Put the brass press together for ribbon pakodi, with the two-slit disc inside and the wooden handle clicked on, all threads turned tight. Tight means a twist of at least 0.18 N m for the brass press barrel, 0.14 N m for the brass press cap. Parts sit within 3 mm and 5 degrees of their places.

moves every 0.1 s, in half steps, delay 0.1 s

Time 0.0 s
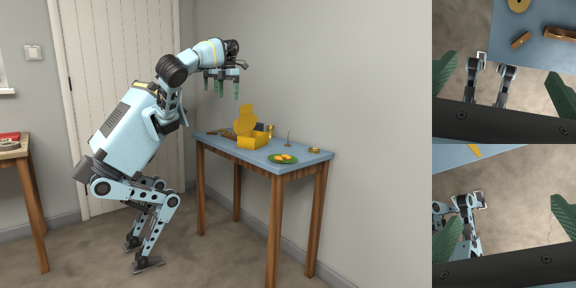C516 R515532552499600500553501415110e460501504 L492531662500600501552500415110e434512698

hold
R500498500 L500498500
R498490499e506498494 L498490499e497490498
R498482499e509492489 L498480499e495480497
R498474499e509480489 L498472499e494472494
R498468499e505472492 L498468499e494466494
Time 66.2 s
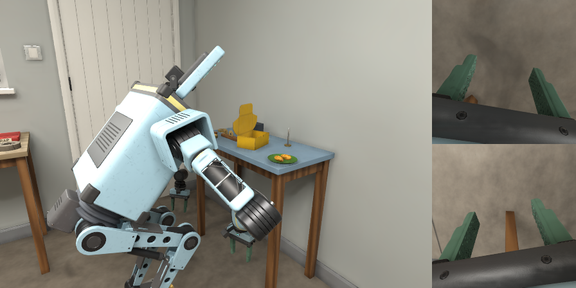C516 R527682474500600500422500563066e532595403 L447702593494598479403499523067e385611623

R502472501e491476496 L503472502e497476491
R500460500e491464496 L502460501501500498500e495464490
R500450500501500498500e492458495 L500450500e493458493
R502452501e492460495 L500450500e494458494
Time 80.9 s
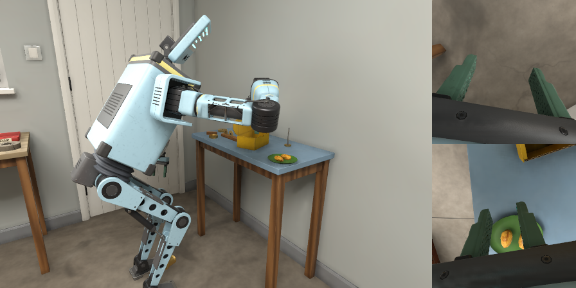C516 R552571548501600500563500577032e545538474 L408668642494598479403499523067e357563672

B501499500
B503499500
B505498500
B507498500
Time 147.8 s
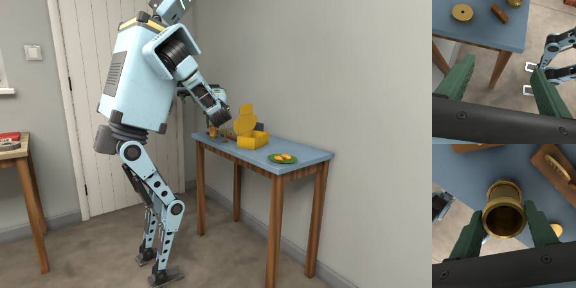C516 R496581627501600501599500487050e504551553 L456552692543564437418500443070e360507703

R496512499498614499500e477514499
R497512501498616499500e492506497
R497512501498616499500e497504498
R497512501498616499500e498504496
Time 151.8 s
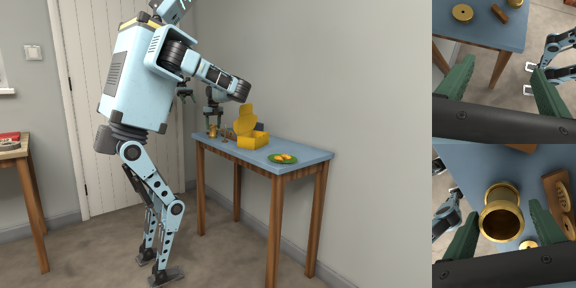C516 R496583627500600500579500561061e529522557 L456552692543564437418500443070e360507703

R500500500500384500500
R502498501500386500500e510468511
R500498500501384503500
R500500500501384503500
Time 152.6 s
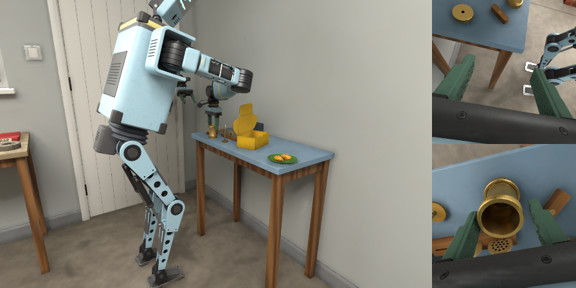C516 R496583627500600499425500566061e532510561 L456552692544564437418500443070e360507703

R502500501500384500500
R500500500501384503500
R500498500501392503500
R500500500500414500500
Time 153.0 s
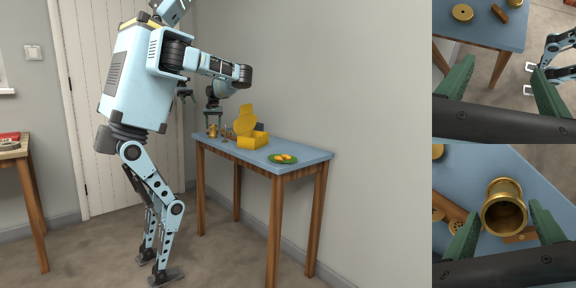C516 R496583627500600499401500485061e532506562 L456553692543564437418500443070e360507703

R500502500500442500460e500486507
R500500500502472501460
R502498501500492500460
R500498500500500500490
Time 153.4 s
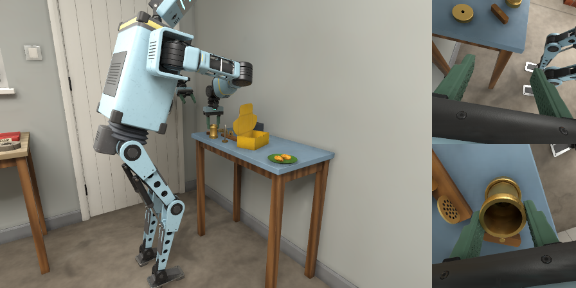C516 R496583627500600499409499459049e532505563 L456553692543564437418500443070e360507703

R500498500500500500490
R500498500500500500490
hold
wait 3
R500502500500524500500
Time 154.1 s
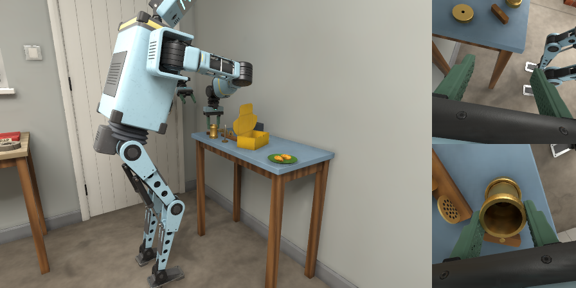C516 R496583627500600499409500459049e532505563 L456552692543564437418500443070e360507703

R500504500500552500500
R498506499500580500500
R498506499498604499500
R497506498498614499500e499520494
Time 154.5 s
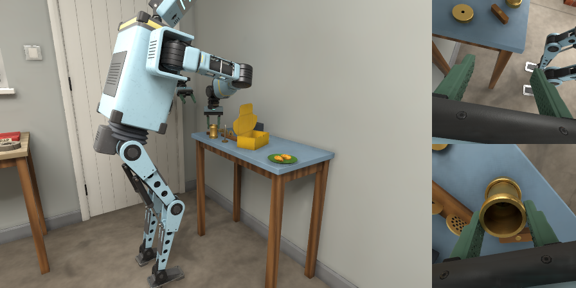C516 R496583627500600499401500515049e532508562 L456552692543564437418500443070e360507703

R499506497500616500500
R499506497500614500500
R501506498498614499500
R500506500498616499500e493522496
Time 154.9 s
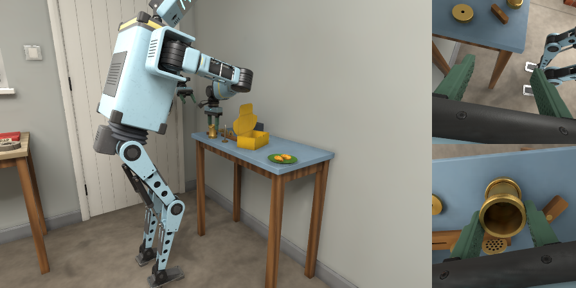C516 R496583627500600500448500585049e532513560 L456552692543564437418500443070e360507703

R500506500498616499500
R500508500498614499500
R500508500498614499500
R501508498498616499500e492526495
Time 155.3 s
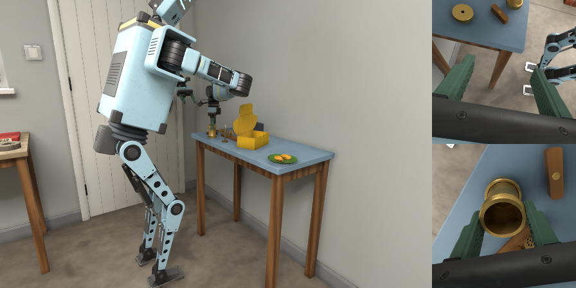C516 R496583627500600500532500595049e530518558 L456552692543564437418500443070e360507703

R503508499498616499500e490524493
R503508499498616499500e488528492
R502508497498616499500
R502508497497616498500
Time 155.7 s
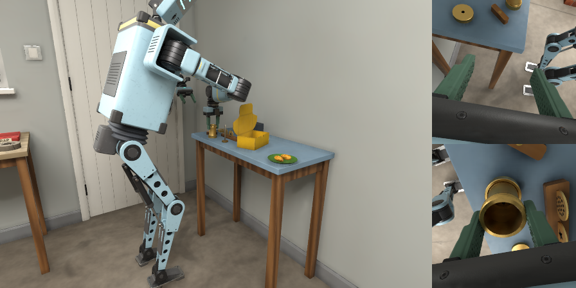C516 R495583627500600500593500536049e528524556 L456553692543564437418500443070e360507703

R504508498497616498500
R502508497498614499500
R502510497498616499500e485532490
R502510497498616499500e484530492
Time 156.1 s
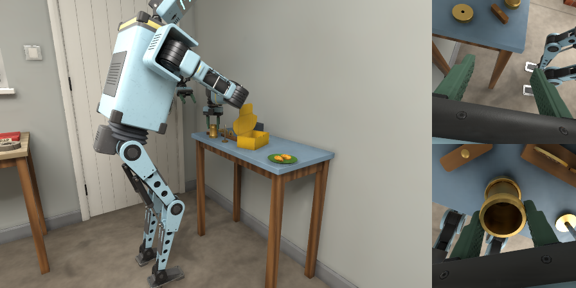C516 R496583627500600500588500452049e525530555 L456553692543564437418500443070e360507703

R501510496498616499500e479534491
R502510494498614499500
R502510494498614499500
R501510496497616498500
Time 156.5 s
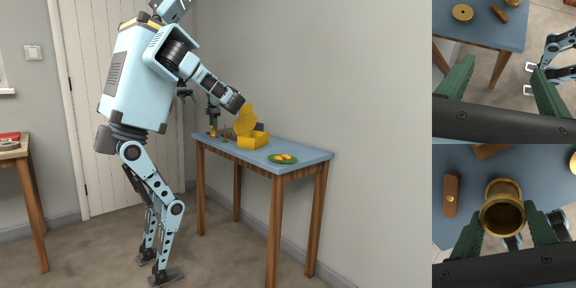C516 R496583627500600500520500402049e520538553 L456552692544564437418500443070e360507703

R499510494497616498500e469536496
R499510494496614499500e467534495
R501512496496610499500e464534496
R499512494496592499500e468528498
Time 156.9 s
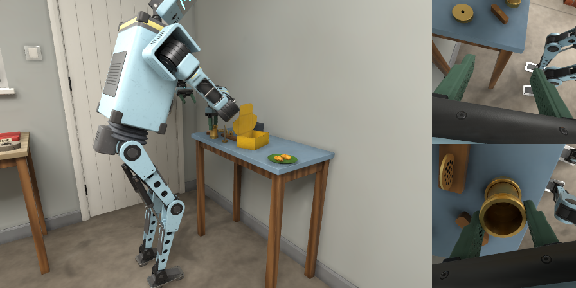C516 R496583628500600501439501421049e513545553 L456552692544564437418500443070e360507703

R498512492496566499512
R497512493497536501500
hold
hold
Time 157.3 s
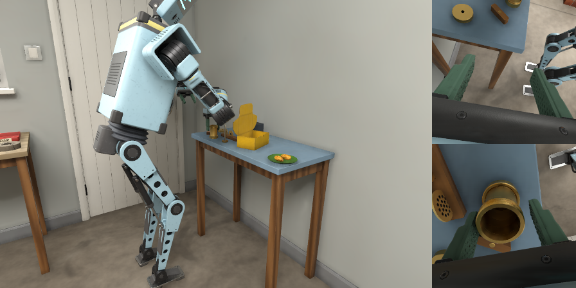C516 R496584627500600500417500444061e509548552 L456552692543564437418500443070e360507703

hold
hold
R500494500
R500484500500498500500
R500468500500486500500
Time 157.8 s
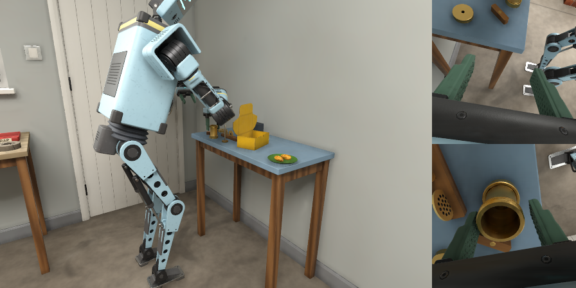C516 R496583627500600500418500443061e509548553 L456552692543564437418500443070e360507703

R504452498500468500495
R513442487501438503500e560444499
R525442473501412503488e601402484
R536450459502400501500e612378468
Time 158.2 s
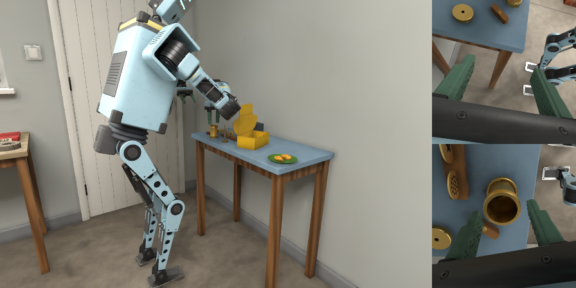C516 R498571624500600500450500413044e522535552 L456552692544564437418500443070e360506703

R541464448501396503488e588396452
R543472442499396502500e557430442
R544480440499398502500e537454436
R542490443499406502500e527468436
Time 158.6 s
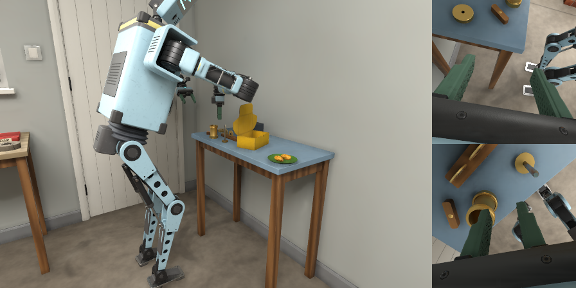C516 R507565611501600500527500404032e536518540 L456552692544564437418500443070e360506703

R536500452499416502500e521476442
R522508469499440502500
R510510485500462500497
R503508495500482500497
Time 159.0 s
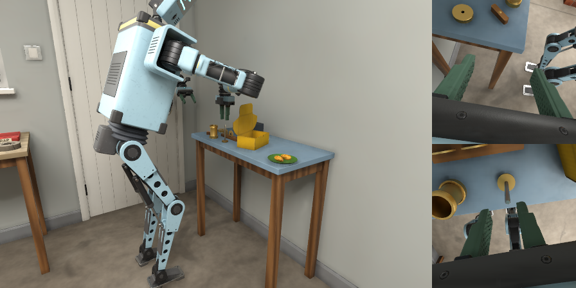C516 R512565604500600500566500425032e539515532 L456552692543564437418500443070e360507703

R501504498
hold
hold
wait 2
R502508501
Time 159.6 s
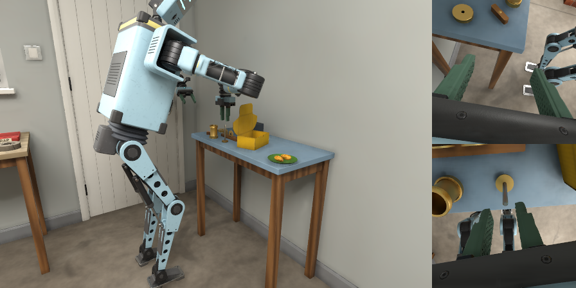C516 R513566603500600500570500428029e539515531 L456552692543564437418500443070e360507703

R503516499
R503530499
R504540501
R503542499
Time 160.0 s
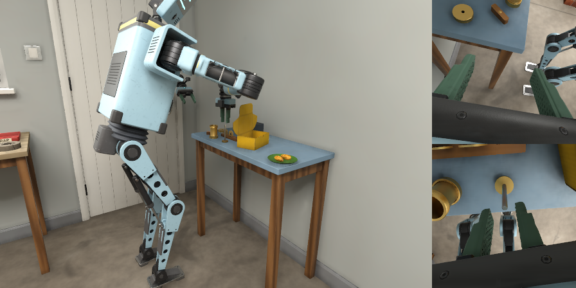C516 R513571603500600499569500428029e538518530 L456552692543564437418500443070e360507703

R501538498
R500526500
R500516500
hold
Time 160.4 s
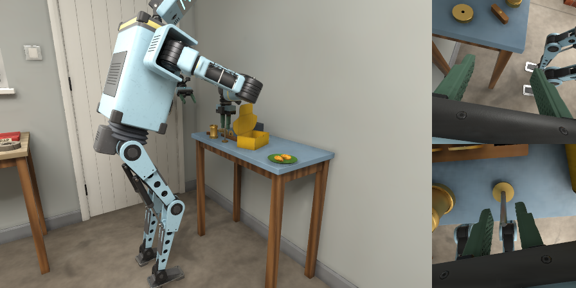C516 R513578603500600500569500428029e537521529 L456552692543564437418500443070e360507703

R500502500
R500500500500500500471
hold
hold
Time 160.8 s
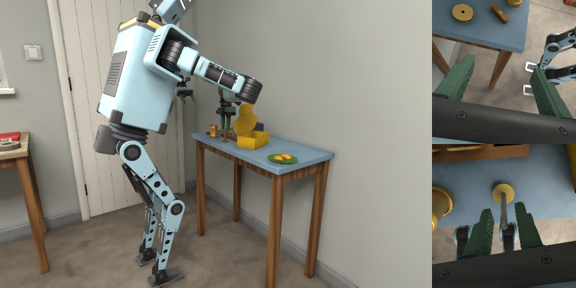C516 R513579603500600500569500428014e537521529 L456552692543564437418500443070e360507703

hold
hold
hold
R500492500
R498480503502494501500
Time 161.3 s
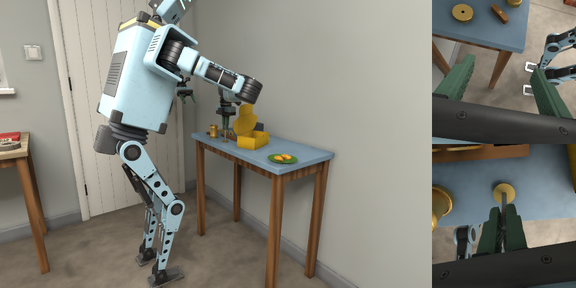C516 R513579603500600499570500428007e537521529 L456552692543564437418500443070e360507703

R491454513502472501500
R483428527500450500500
R469414544500436500500e510450561
R457412558500428500500e502446578
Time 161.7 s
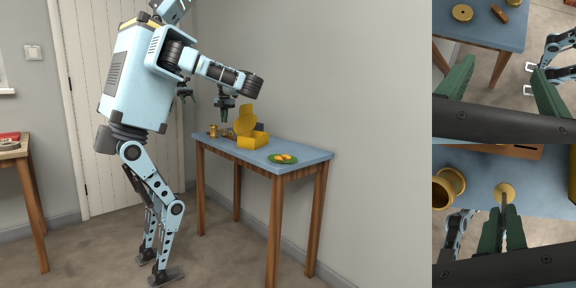C516 R510564609500600500589500455007e539513537 L456553692543564437418500443070e360507703

R449418567500424500500e491452587
R447428571502426501500e483458589
R450464565502432501500e478476578
R457496555500440500500e474490562
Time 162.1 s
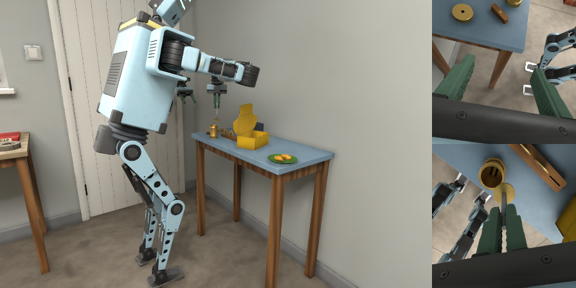C516 R499550624500600500600500510007e536505556 L456553692543564437418500443070e360507703

R475518531500456500500
R492526512502474501500
R500520500502488501500
hold
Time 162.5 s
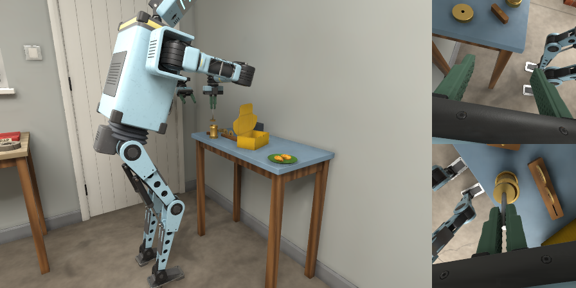C516 R495554628500600500595500533007e533506560 L456553692543564437418500443070e360507703

hold
R500500500
hold
hold
hold
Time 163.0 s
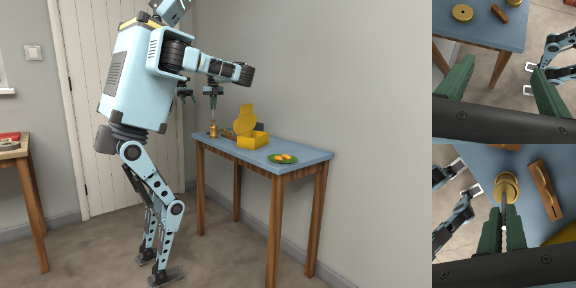C516 R496554628500600500595500533007e533506560 L456552692543564437418500443070e360507703

R500502500
hold
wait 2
R502502497
R504508491
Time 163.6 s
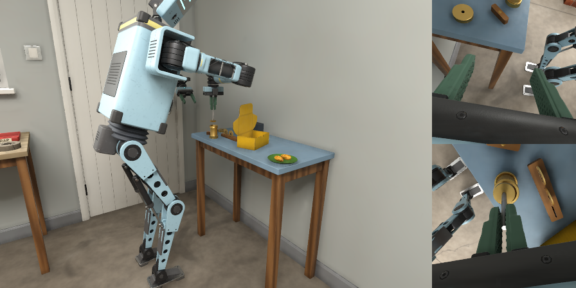C516 R496555628500600500595500533007e533506560 L456552692543564437418500443070e360507703

R506516487498500499500
R506524487
R505532492
R502542497
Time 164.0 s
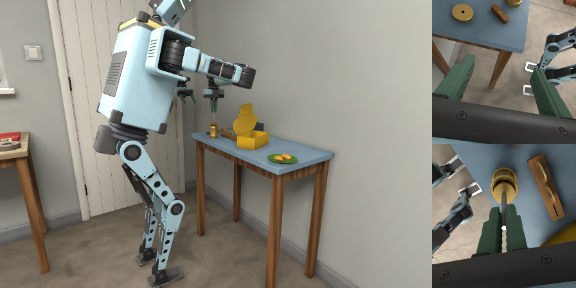C516 R497560625500600500595500533007e534509557 L456552692543564437418500443070e360507703

R500556500
R499568497
R499558497
R501542498
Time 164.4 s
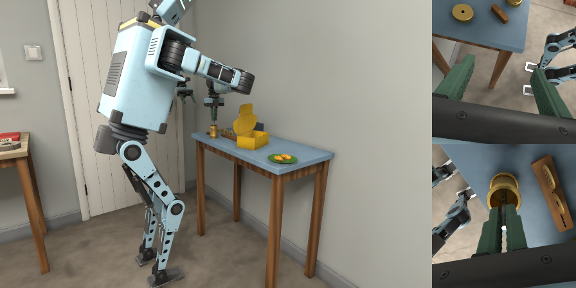C516 R497573625500600500595500533007e532516556 L456553692543564437418500443070e360507703

R500524500
R500512500
hold
hold
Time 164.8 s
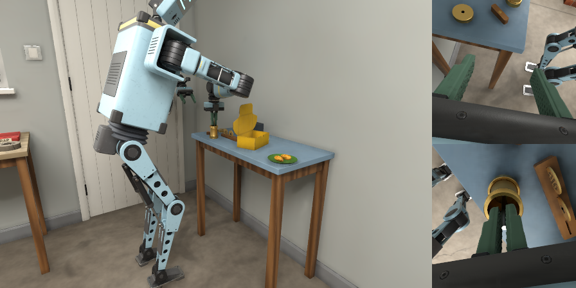C516 R497577625500600500595500533007e531517556 L456552692543564437418500443070e360507703

hold
R500500500500500500514
hold
hold
hold
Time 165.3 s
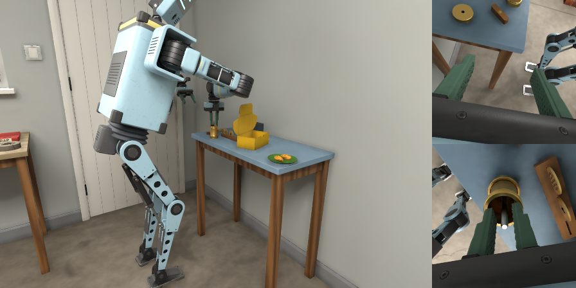C516 R497577625500600500595500533021e531517556 L456552692543564437418500443070e360507703

R500498500
R500492500
R500480500
R500464500e508478505
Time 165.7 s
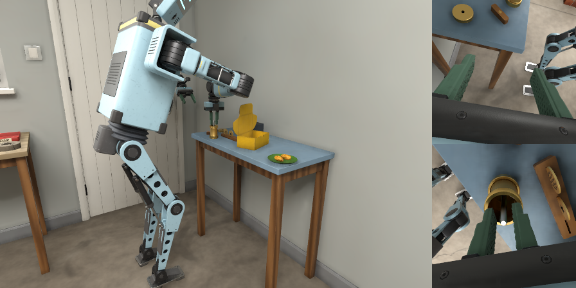C516 R497575625500600500595500533021e532516556 L456553692543564437418500443070e360507703

R506458520508500503504e508476505
R517462554520500506500
R529486583530500510525
R534520598533500512500
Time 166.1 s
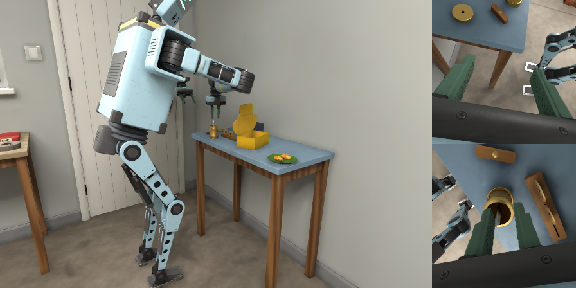C516 R500568636496599513595500533039e533514557 L456552692544564437418500443070e360507703

R536546602533500512535
R536558599531500511500
R532562590523500508517
R531560577
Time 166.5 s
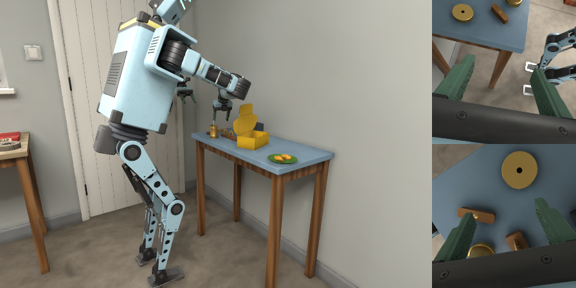C516 R507577655488594532594501533080e528520560 L456553692543565437418500443070e360507703

R523552556
R511540531
R504524512
R502510504
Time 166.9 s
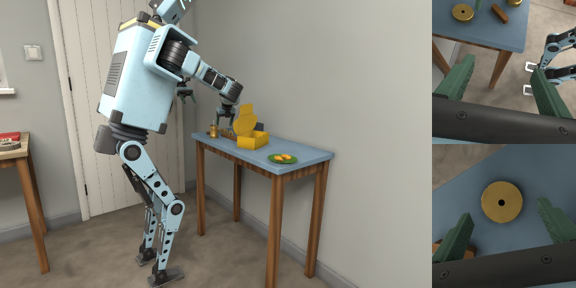C516 R512587666487593535594501533081e519524570 L456552692543564437418500443070e360507703

hold
hold
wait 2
R497508501
R492516505
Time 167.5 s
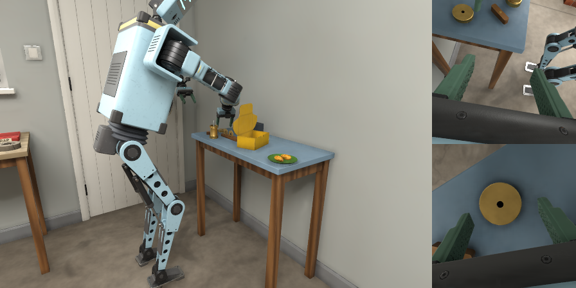C516 R512587666488593535595500533081e519525570 L456552692543564437418500443070e360507703

R490524508501500498500
R491530511
R492526509
R497516505
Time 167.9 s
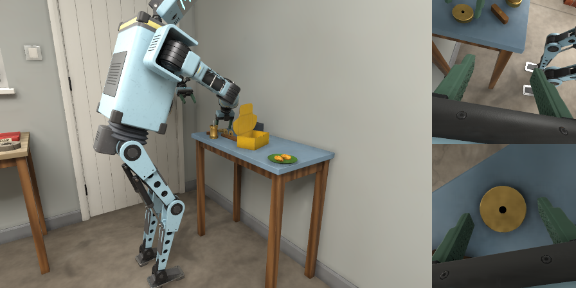C516 R510592668488593535594500533081e516527572 L456553692543564437418500443070e360507703

R499506502
hold
R500500500
R500500500500500500460
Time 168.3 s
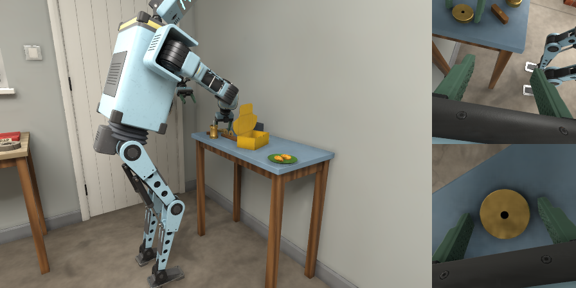C516 R510594669488593535595499533081e514527573 L456552692543564437418500443070e360507703

R500500500500500500460
R500500500500500500460
R500500500500500500460
R500500500500500500490
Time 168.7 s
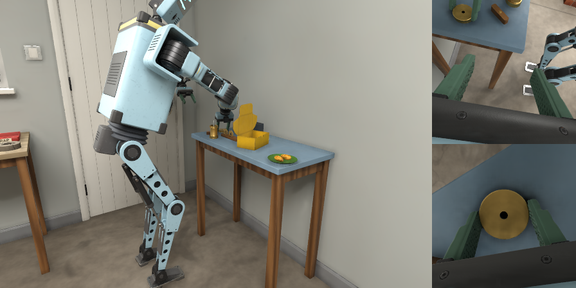C516 R510594669488593536595499533058e514527573 L456552692543564437418500443070e360507703

R500500500500500500490
R500500500500500500490e504494501
hold
hold
hold
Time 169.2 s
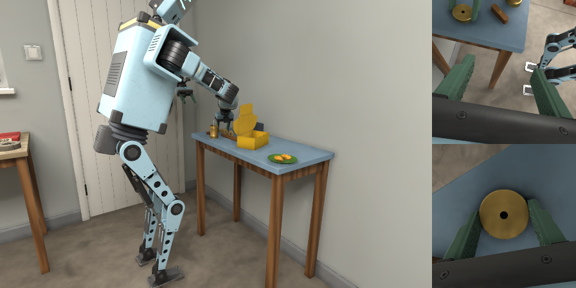C516 R510594669488593535594499533058e515527573 L456552692543564437418500443070e360507703

hold
R500494500
R498480499500492500500
R494450494502464501500
R489426481499434502500
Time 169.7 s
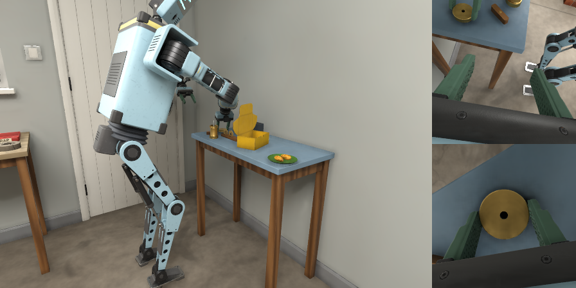C516 R509591668486593535592499539058e517525573 L456552692543564437418500443070e360507703

R479414455499412502500
R469416430501400503500
R463428409502398501500e541468470
R460438400500398500500e536468471
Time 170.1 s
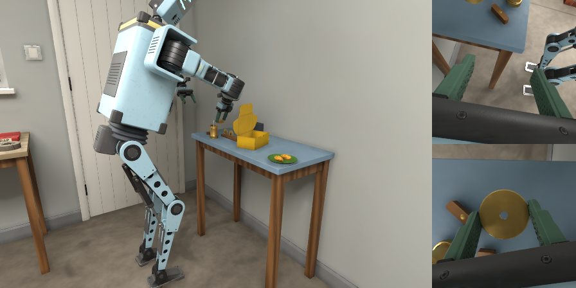C516 R505576659469593521556499583058e523519570 L456552692544564437418500443070e360507703

R460448393499396502500e529474474
R461458391499396502500e525480476
R466470399499404502500e519484479
R471480409497416501500
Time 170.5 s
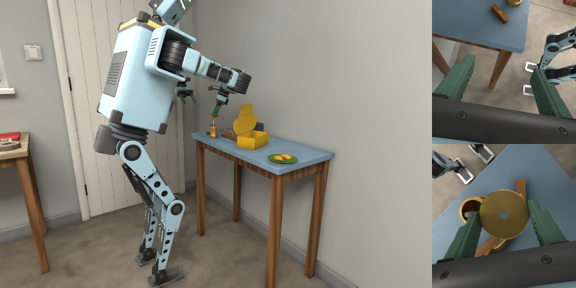C516 R495564633464593491473499596058e531513562 L456553692543564437418500443070e360507703

R482494436498440499500
R490506465499464502500
R495508485499482502500
hold
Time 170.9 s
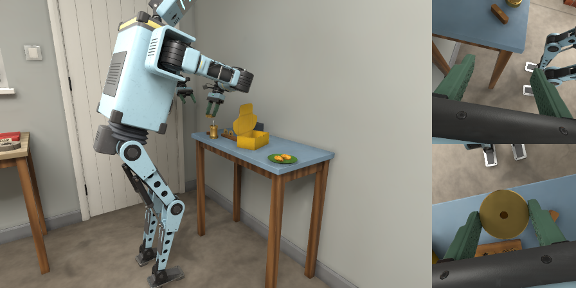C516 R491563621471593477438500578058e531513560 L456553692543564437418500443070e360507703

hold
hold
R503502502
R508508505
R515516510
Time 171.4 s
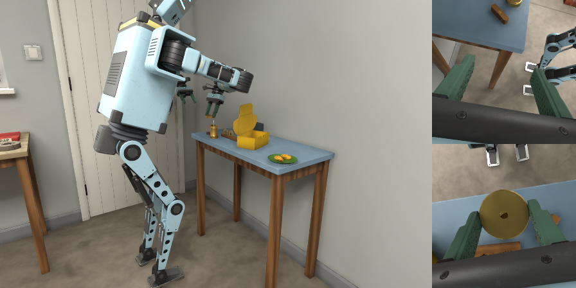C516 R492564622471593477437500578058e531513560 L456552692543564437418500443070e360507703

R522522514
R522528514
R517532511
R508534505
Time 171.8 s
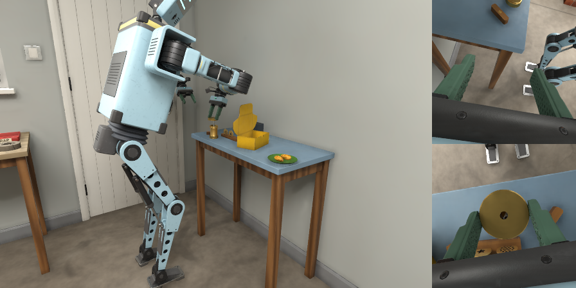C516 R496568624471593477437500578058e530514562 L456552692543564437418500443070e360507703

R502532501
R500528500
R500524500
R500516500
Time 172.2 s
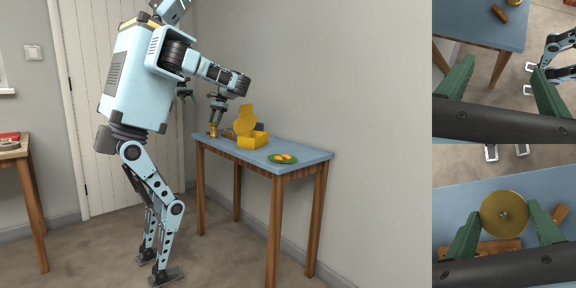C516 R497576625471593477437500578058e528517562 L456552692543564437418500443070e360507703

R501510498
hold
hold
hold
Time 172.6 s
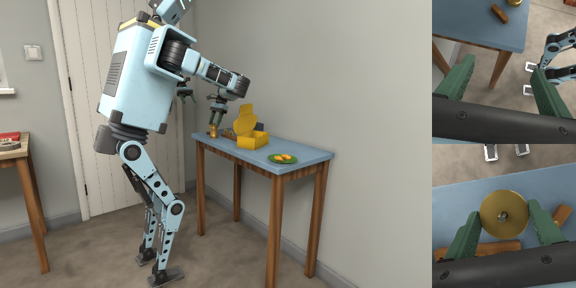C516 R496577625471593477437500578058e528518562 L456553692543564437418500443070e360507703

hold
R500500500
hold
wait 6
R500500500500500500511
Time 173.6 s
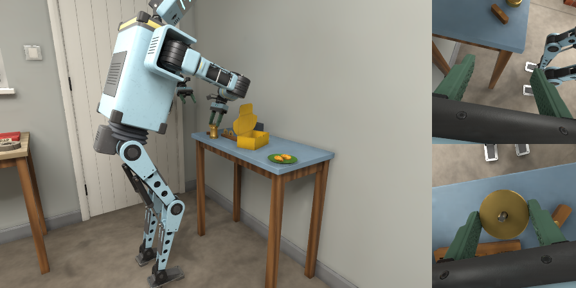C516 R496577625471593477437500578058e528518562 L456552692543564437418500443070e360507703

hold
hold
hold
R500500500502496497500
